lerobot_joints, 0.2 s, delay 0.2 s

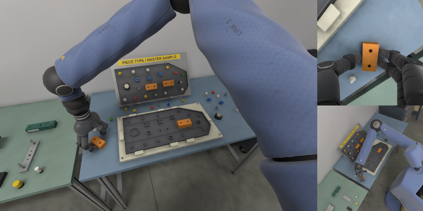R joints 114 -12 -113 107 -57 15 60, 514 286 15, 0 0 -100, -85 53 0, 41, tips 0 -33 176, 15 31 178, -15 31 178. Torso joints 639. Head -2 43. Camera 139 -2 594, 73 -2 -68, -3 -100 0
{"j1.pos": 113.9, "j2.pos": -11.8, "j3.pos": -112.7, "j4.pos": 106.8, "j5.pos": -57.2, "j6.pos": 14.7, "j7.pos": 59.9, "grip.pos": 27, "thumb_x.pos": 0.0, "thumb_y.pos": -32.9, "thumb_z.pos": 176.1, "index_x.pos": 15.2, "index_y.pos": 30.6, "index_z.pos": 178.1, "middle_x.pos": -15.2, "middle_y.pos": 30.5, "middle_z.pos": 178.1, "t1.pos": 639.3, "pan.pos": -1.5, "tilt.pos": 43.0}

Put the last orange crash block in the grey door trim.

{"j1.pos": 113.7, "j2.pos": -11.8, "j3.pos": -112.9, "j4.pos": 106.7, "j5.pos": -57.1, "j6.pos": 14.3, "j7.pos": 59.8, "grip.pos": 12, "thumb_x.pos": 0.0, "thumb_y.pos": -29.0, "thumb_z.pos": 176.7, "index_x.pos": 15.2, "index_y.pos": 23.5, "index_z.pos": 178.1, "middle_x.pos": -15.2, "middle_y.pos": 23.5, "middle_z.pos": 178.1, "t1.pos": 639.4, "pan.pos": -1.6, "tilt.pos": 43.0}
